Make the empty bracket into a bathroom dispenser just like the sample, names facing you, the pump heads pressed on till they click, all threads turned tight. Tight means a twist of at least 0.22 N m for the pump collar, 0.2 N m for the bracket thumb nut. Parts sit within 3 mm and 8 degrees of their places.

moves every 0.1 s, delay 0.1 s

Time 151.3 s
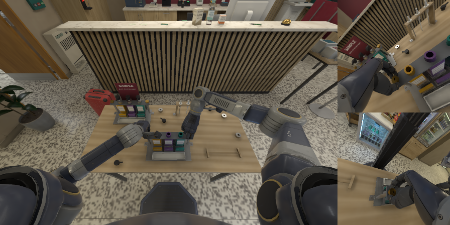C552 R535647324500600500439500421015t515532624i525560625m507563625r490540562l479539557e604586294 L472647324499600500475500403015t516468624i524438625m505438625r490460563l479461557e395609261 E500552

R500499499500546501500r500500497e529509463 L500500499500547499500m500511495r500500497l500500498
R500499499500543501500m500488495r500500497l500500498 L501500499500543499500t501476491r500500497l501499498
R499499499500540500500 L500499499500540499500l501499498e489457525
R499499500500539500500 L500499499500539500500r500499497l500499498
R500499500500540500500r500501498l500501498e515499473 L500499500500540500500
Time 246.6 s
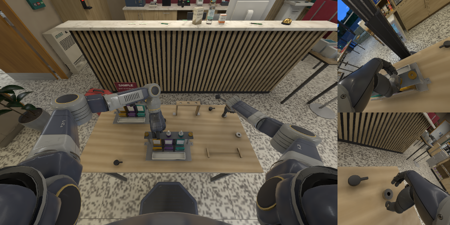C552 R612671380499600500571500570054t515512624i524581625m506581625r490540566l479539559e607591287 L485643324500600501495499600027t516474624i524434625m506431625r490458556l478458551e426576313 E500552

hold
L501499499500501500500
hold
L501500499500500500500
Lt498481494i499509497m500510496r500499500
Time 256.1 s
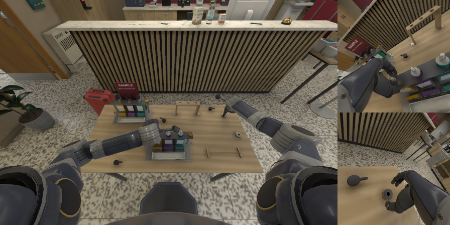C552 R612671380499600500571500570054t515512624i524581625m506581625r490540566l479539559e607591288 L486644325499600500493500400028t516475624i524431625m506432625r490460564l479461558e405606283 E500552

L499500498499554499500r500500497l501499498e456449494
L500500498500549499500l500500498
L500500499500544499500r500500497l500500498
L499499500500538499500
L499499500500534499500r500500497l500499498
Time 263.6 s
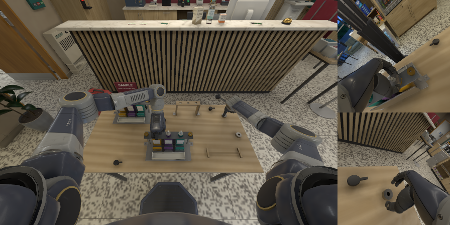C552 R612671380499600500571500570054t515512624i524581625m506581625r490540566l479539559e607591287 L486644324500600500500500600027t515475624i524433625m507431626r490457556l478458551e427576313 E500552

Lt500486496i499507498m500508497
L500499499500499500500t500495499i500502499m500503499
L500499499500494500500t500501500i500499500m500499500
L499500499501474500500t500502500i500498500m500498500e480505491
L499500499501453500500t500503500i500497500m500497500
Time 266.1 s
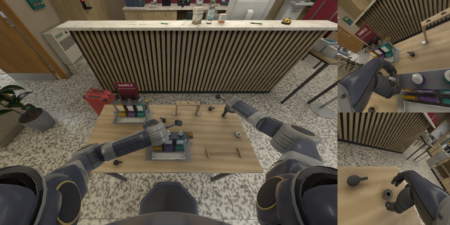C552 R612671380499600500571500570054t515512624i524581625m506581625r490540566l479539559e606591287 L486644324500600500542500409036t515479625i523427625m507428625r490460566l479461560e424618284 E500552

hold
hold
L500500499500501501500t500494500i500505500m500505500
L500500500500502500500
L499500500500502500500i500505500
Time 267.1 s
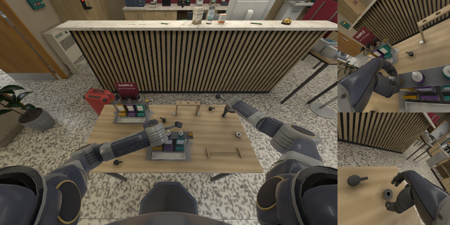C552 R612671380499600500571500570054t515512624i524581625m506581625r490540566l479539559e607591287 L486644325500600500523500403028t516474624i523432625m506431625r490460564l479461557e418617282 E500552

L498499499500554500500m500512495r500500497l501500497
L498500498500555500500t502470490i498514496m500514495e446457490
L499500498499553499500t503467487i498516495m499515494r500500497l500500498
L499500498499551499500l500500498
L499500499500545499500r500499497l500500498
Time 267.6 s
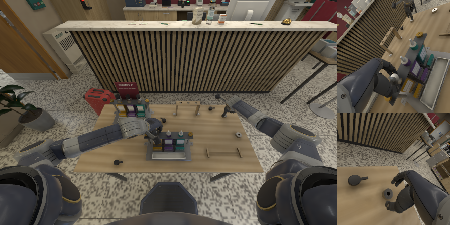C552 R612671380499600500571500570054t515512624i524581625m506581625r490540566l479539559e607591288 L486645324499600500430499429027t515474624i524432625m506431625r491460560l479460554e393593280 E500552

L499500500500538499500l500499498
L499500501500536499500
L499500501500536500500r499499498
L500499501500537500500
L501499500500539499500t502468488r499499499l500499499e516518512
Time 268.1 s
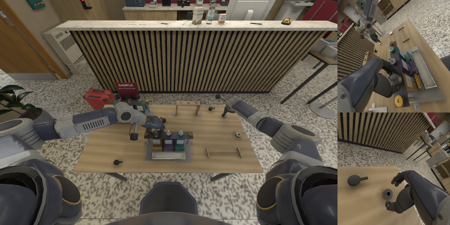C552 R612671380499600500571500570054t515512624i524581625m506581625r490540566l479539559e607591288 L485645324499600500400499491027t516474624i524432625m506431625r490459557l479459552e393579288 E500552

L500500499500544499500
L500500499499549500500
L501499499499536500500r500498499
L501499499500515500500
Lt497468487i497517495
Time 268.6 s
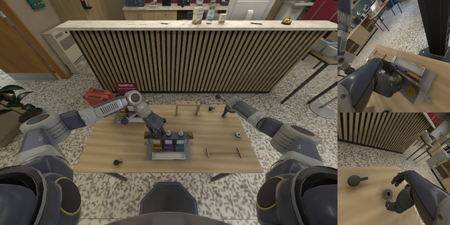C552 R612671380499600500571500570054t515512624i524581625m506581625r490540566l479539559e607591287 L485645324500600500415500552027t519474624i524431625m505433624r490457556l478458551e403585296 E500552

L500499498500501500500
hold
L500499499500502500500
L500499499500514500500t496468488
L500499499500530500500e524494521
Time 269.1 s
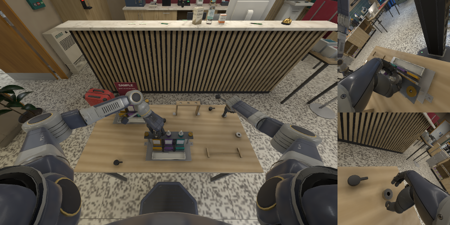C552 R612671380500600500571500570054t515512624i524581625m506581625r490540566l479539559e607591287 L486645324500600500420500560027t520474624i523431625m505433624r490457556l478458551e405585299 E500552

L500499499500526500500t494468488m501513495
hold
Lt490469487i499519494
hold
Lt491473490i499516496m501510496
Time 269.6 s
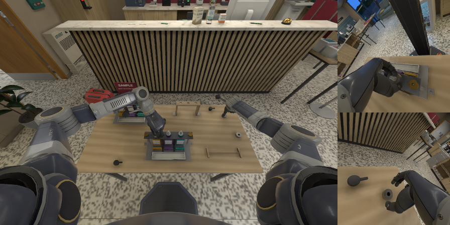C552 R612671380499600500571500570054t515512624i524581625m506581625r490540566l479539559e607591287 L486645324500600500435500576026t522473624i523431625m505434624r490457556l478458551e410583302 E500552

Lt495489497i499507498m501504498
Lt500501500i499499500m500499500
L499498498t500502500i499498500m500498500
L499497498t499503500i500497500m500497500
L499493499t499503500i500496500m500496500
L500487499500501500500t497507500i500495500m501493500r500502504l500500502
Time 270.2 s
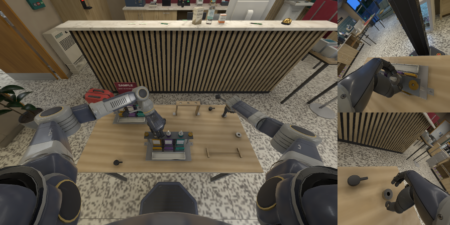C552 R612671380499600500571500570054t515512624i524581625m506581625r490540566l479539559e607591287 L486643324500600500435500576033t522477624i523427625m505430625r490457556l478458551e410583303 E500552

L500479499t495505500i500498500r500501503l500501503
L499473499t494503500i501500500m501497501r500502507l501502506e498484504
L499475499r500500504l501502505e498486503
L499481499r500500504l500500503
L499489499r500500502l500500502
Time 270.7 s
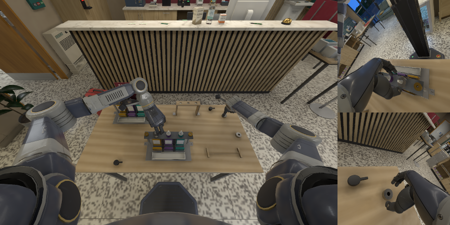C552 R612671380499600500571500570054t515512624i524581625m506581625r490540566l479539559e607591287 L486631324500600500436500577042t516482624i524425626m506425626r490458563l479461557e409577304 E500552

L500495499t499499500r500500502l500500502
L500498499l501501502
Lr500501501
Lr500501501
hold
Rt500503500i500497500m500498500 Lr500501501
R499505498t500506500i500495500m500495500
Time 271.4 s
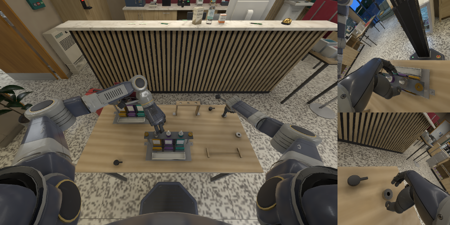C552 R612671380499600500571500570053t515513624i524581625m506581625r490540566l479539559e607591287 L486630324500600500436500577041t515481624i524425626m506425626r490460565l479461559e409576304 E500552

R498513498i500495500
R498515498t500504500i500495500m500495500
R498512499t500503500i500495500m500495500
R499507499t500503500i500495500m500495500
R500503499t500503500i500495500m500495500
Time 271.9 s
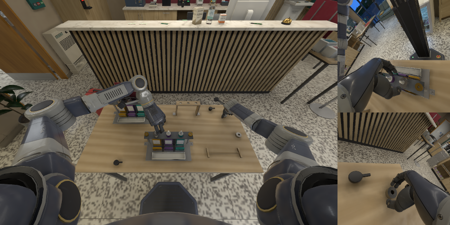C552 R612678379500600500571500570038t515519624i524572625m506573625r490540566l479539559e604594288 L486630324500600500436500577041t515481624i524425626m506425626r490460566l479461559e409576304 E500552

R499501499t500503500i500495500m500495500
Rt500503500i500495500m500495500
Rt500503500i500495500m500495500
Rt500499500i500501500m500498500
Rt500505499i499498499
Rt501513497i499495498m500496498r500500497l500500498
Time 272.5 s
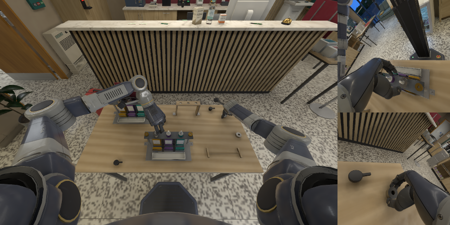C552 R612678380499600500571500570032t515520624i524568625m506567625r490540566l479539559e604595288 L486630324500600500436500577041t515481624i524425626m506425626r490460566l479461559e409576304 E500552

Rt501514498
Rt501511498r500500497l501500497
Rt500511498i499494499m500494498r500500497
Rr500500497l501501498
R499498499t500512498i499493499r500500497l500500498 L499499499
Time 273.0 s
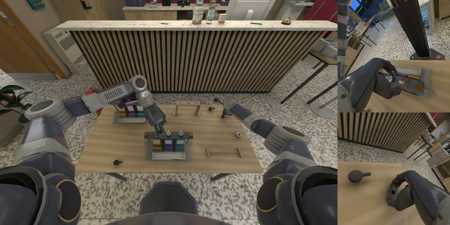C552 R612678380499600500571500570029t515523624i524567625m507568625r490540562l479540556e604595288 L486630324500600500436500577041t515481624i524425626m506425626r490460566l479461559e409576304 E500552

R498488498500499500500r500500497l500500498 L497490500500497500500
R496475497500498500500t501513497l500500498 L494480502500492500500
R489462493500492499500r500501497l500501498e519482490 L487475506500482500500e482488489
R480453488500486500500l500501498e525477485 L479474511501472500500e472487480
R471452483500479500500t501515497i499492498m499493498l500501498e525477481 L474478513501466500500e469490474
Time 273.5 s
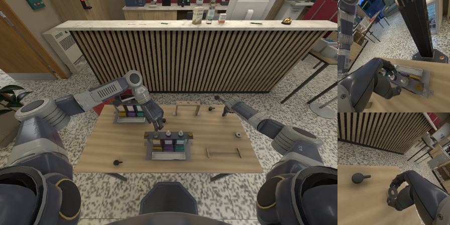C552 R608666378500600500565500576029t515523624i524567625m507567625r490541558l479540553e612588283 L481622327500600500422500562041t515481624i524425626m506425626r490460566l479461559e400572298 E500552

R463456480500473500500t501516496m499492497r499501499e522478480 L473483514500464500500e471493471
R458461477499470500500l500501499e518478481 L473488515500463500500e473493471
R454466475499468500500r499501499e515478484 L474492516500463499500e477493470
R452470474499465501500e512479487 L474495516500463499500e480492471
R451473474499464501500e509479491 L474497515500464500500e483490473
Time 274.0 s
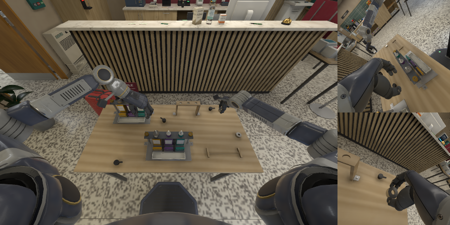C552 R586644367501600500517500599028t515524624i524567625m506567625r490542556l478542551e622576272 L467614336500600500400500497041t515481624i524425626m506425626r490460566l479461559e386567282 E500552

R449476473500464501500e506480496 L474499514500464500500e487489474
R448478472500463501500 L474501515501463500500e489487478
R448481472500462500500 L474506515500463500500e491485482
R447483473500461500500 L475510514500465500500e496483489
R446485473500461501500 L482513511501473500500
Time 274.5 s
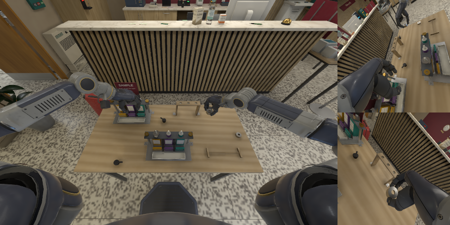C552 R559632352501600500449500586028t515524624i524567625m506567625r490542556l478542551e624566273 L453616345500600500426500433041t515481624i524425626m506425626r490460566l479461559e380559271 E500552

R446487472499461501500 L490513506501484500500
R445489471499461501500 L495510502500492500500
R445491471500461501500 L498506500
R445494471500461501500e474510535
R445498471500461500500e469508538
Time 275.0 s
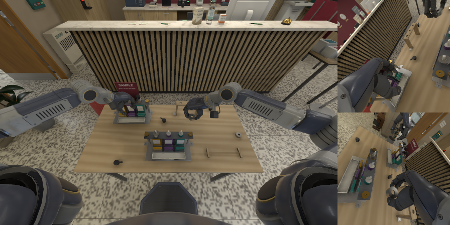C552 R529626337500600500404500529028t515524624i524567625m506567625r490542556l478542551e615571287 L449622348500600500442500418041t515481624i524425626m506425626r490460566l479461559e380559270 E500552

R448503472500462500500e463511538
R452508474499465501500e459512535
R466511481499475501500
R481513488500486500500
R492510494500494500500
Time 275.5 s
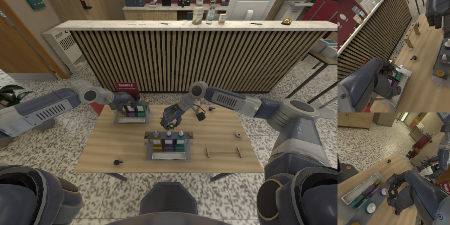C552 R505630324500600500405500469028t515524624i524567625m506567625r490542556l478542551e598576303 L449622348500600500442500418041t515481624i524425626m506425626r490460566l479461559e381559270 E500552

R499505497
hold
hold
hold
hold
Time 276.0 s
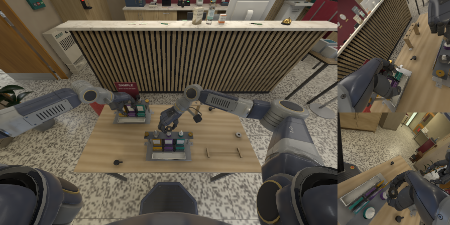C552 R504632324500600500406500466028t515524624i524567625m506567625r490542556l478542551e597577303 L449622348500600500442500418041t515481624i524425626m506425626r490460566l479461559e380559270 E500552

hold
R501500499
R502501499
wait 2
R501499499 L501499499
hold
R501501499
R500507500500500499500
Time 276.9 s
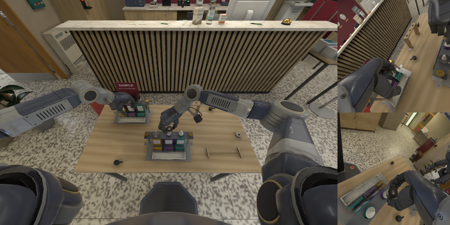C552 R504633324500600500406500466028t515524624i524567625m506567625r490542556l478542551e597578303 L449621348500600500442500418041t515481624i524425626m506425626r490460566l479461559e380559270 E500552

R499512500i499491498m500493498r500501500
R499513499499500499500
R500512498
R500512498
R500510499501496500500e496503502 L501499498
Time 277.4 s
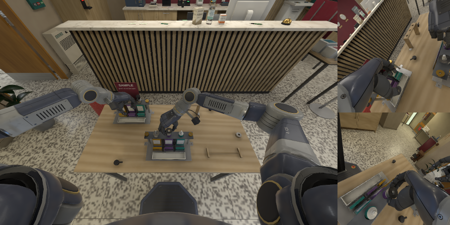C552 R504639324502600498406501466028t515524624i524567626m506567625r490543556l478542551e595582303 L449621348500600500442500418041t515481624i524425626m506425626r490460566l479461559e380559270 E500552

R500505500501488500500e490501506
R500502500500483500500e485502508
R500501499500480500500
R500500498500480500500
R501499497500480500500e483497509
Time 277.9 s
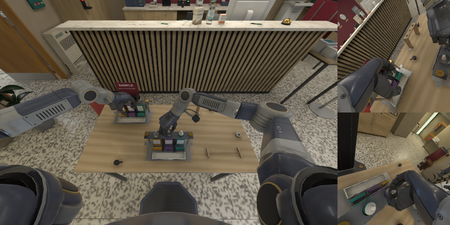C552 R503642324502600500419501442028t515524624i524567626m506567625r490543556l478542551e588582307 L449621348500600500442500418041t515481624i524425626m506425626r490460566l479461559e380559270 E500552

R503499497500480500500
R503500499500480500500
R502500500500480500500
R501499501500480500500e480494509
R501500501500480500500
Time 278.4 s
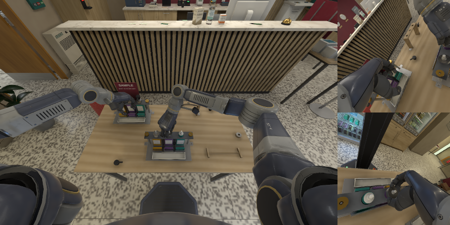C552 R504642324501600500447501415028t515524624i524567626m506567625r490543556l478542551e579580311 L449622348500600500442500418041t515481624i524425626m506425626r490460566l479461559e380559270 E500552

R499500501500480499500
R498500499501480499500
R499500497501480500500
R501500497500480500500e481494505
R503500499500481500500
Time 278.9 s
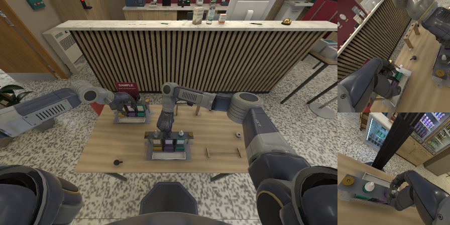C552 R503642324502600501483501402028t515524624i524567626m506567625r490543556l478542551e568578315 L449621348500600500442500418041t515481624i524425626m506425626r490460566l479461559e380559270 E500552

R503501500500481500500
R502501499500480500500
R502502499500483499500
R502502499501491499500
hold
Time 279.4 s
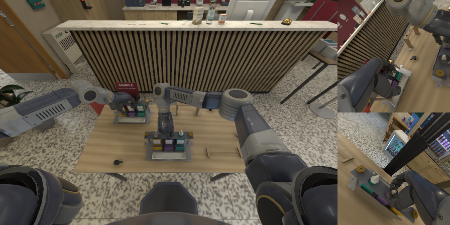C552 R504642324502600501517501401028t515524624i524566625m506567625r490543556l478542551e561576316 L449621348500600500442500418041t515481624i524425626m506425626r490460566l479461559e381559270 E500552

R502501499500500500500
hold
hold
R501500499
R501499499501502500500
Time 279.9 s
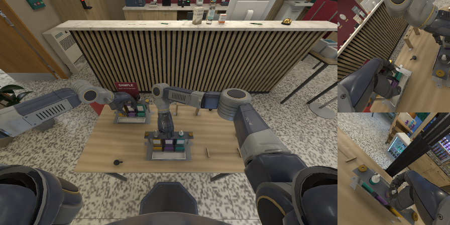C552 R504642324502600501518501402028t515524624i524566626m506567625r490543556l478542551e560576316 L449621348500600500442500418041t515481624i524425626m506425626r490460566l479461559e380559270 E500552

R500499499501509500500t500515497i498491497m501493498e505498500
R500500499500515500500
R501500498500518501500
R501500497500518501500
R501500498500518500500
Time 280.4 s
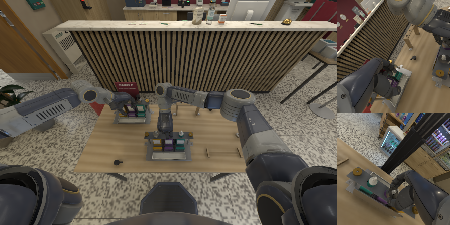C552 R504642324502600501495501400029t514523624i524566625m507567625r490543556l478542551e567578315 L449621348500600500442500418041t515481624i524425626m506425626r490460566l479461559e380559270 E500552

R502500498500518500500e516502497
R502500499500518501500t502517496
R503500500500518500500
R502499500500518500500
R501499501500518501500
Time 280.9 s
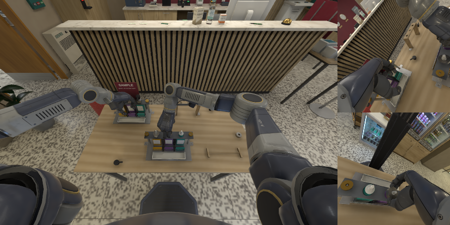C552 R504642324502600500461501408029t514523624i524566625m507567625r490543556l478542551e576580312 L449621348500600500442500418041t515481624i524425626m506425626r490460566l479461559e380559270 E500552

R501500501500518501500e516502494
R500500501501518500500
R499500500501518500500
R499500500500518500500
R499499499500518500500e515502493
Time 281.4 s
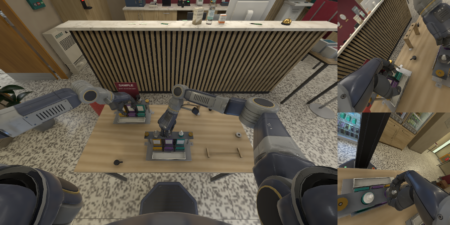C552 R504642325502600500432501427028t515524624i524567625m507567625r490543556l478542551e584582309 L449621348500600500442500418041t515481624i524425626m506425626r490460566l479461559e380559270 E500552

R499499498500518501500
R501500498500518501500
R502501498500518500500e515500492
R502500498500518500500t502516496
R502499499500517500500
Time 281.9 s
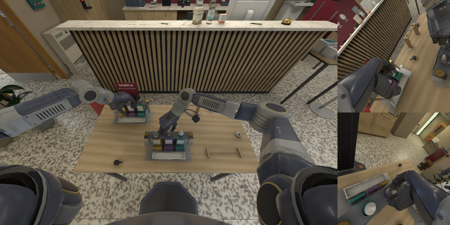C552 R503642324502600499411501454028t514524624i524567625m507567625r490543556l478542551e593582304 L449621348500600500442500418041t515481624i524425626m506425626r490460566l479461559e380559270 E500552

R501499499500510500500
hold
R501499499
hold
R501499499501503500500t504519495i498490497m499491496
